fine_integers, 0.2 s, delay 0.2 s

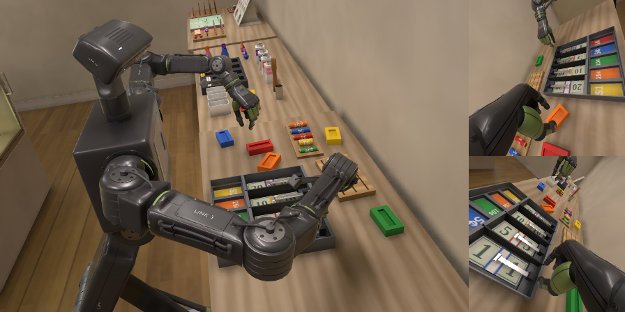R 495 -76 109, 0 0 -100, 2 100 0, 15, tips 15 26 125, 15 68 125, 7 43 74, -10 40 66, -21 39 60. L 354 338 182, 0 -1 -100, -63 78 0, 14, tips 15 -26 124, 16 -68 125, 6 -43 74, -10 -41 66, -21 -39 60. Base. Camera 249 -911 847, 3 85 -53, 99 -12 -12
49504,-7553,10861,-286,-31396,64,1467,1493,2603,12463,1492,6794,12517,659,4346,7355,-952,3996,6622,-2112,3880,5970,35393,33826,18235,10438,-29581,87,1437,1513,-2605,12389,1557,-6761,12503,622,-4323,7391,-969,-4054,6579,-2111,-3948,5968,0,0,0

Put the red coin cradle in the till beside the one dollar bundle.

49399,-7594,12062,-272,-31368,83,1493,1483,2617,12463,1430,6816,12527,650,4368,7294,-957,3970,6595,-2094,3877,5979,35407,33818,18229,10440,-29588,82,1462,1508,-2592,12388,1547,-6736,12497,581,-4385,7398,-971,-4054,6577,-2090,-3949,5983,13,-12,1
